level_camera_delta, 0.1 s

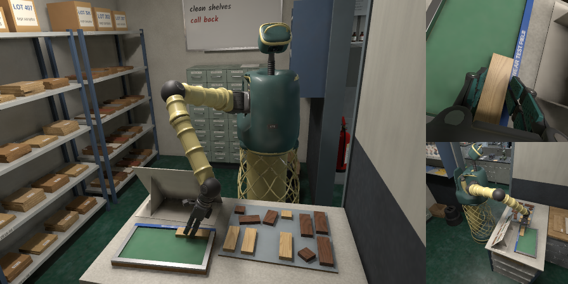R -138 802 1029, -42 90 7, 18 0 98, 48. Base. Camera 860, -2 36 93, 100 5 0

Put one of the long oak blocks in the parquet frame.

R500501503501500500490 B500500500
